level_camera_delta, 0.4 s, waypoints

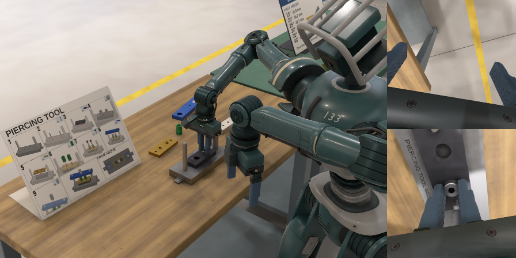R 39 992 1542, 0 100 0, -78 -1 62, 18. L 117 753 1000, 0 100 0, 37 0 -93, 110. Base. Camera 1052, 0 51 86, 100 0 0

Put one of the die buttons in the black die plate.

R500504500500500500510 L500500500
